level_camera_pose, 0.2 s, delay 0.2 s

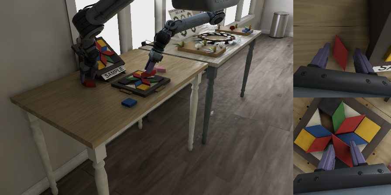R -5 523 1306, -44 90 -6, -14 0 99, 39. L -364 553 1273, -31 89 34, 74 0 67, 60. Base. Camera 603, -1 48 88, 100 2 0
R499631577456590494486500599039 L409638568469589534574500567060 B500500500

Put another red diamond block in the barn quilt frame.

R499633577456590494486500599029 L409639568
